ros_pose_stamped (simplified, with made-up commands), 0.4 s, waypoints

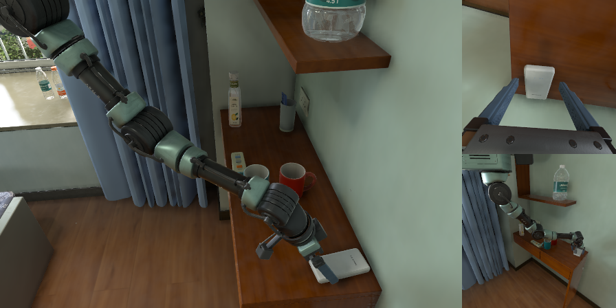R 601 196 38, 30 38 -87, -79 62 0, 80. Camera 732 -261 682, -51 60 -61, 78 63 -3
pose: {position: {x: 0.6010, y: 0.1957, z: 0.0378}, orientation: {x: -0.423, y: 0.871, z: 0.109, w: 0.226}}
gripper: {position: 0.0798}

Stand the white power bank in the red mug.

pose: {position: {x: 0.6023, y: 0.1957, z: 0.0159}, orientation: {x: -0.424, y: 0.870, z: 0.108, w: 0.226}}
gripper: {position: 0.0800}
